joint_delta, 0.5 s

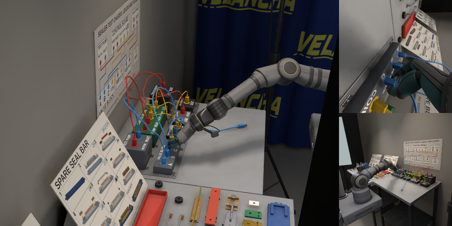R joints -4 71 44 57 -97 19 -3, 701 277 56, 69 -27 -68, 33 94 -3, 11, tips 11 23 103, 13 55 105, 6 38 54. Torso joints 574. Base. Camera 434 1832 969, 16 -88 -44, -98 -19 3

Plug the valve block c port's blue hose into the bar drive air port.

R508423494599441529617501t501500501i499501500m499500507 B500500500
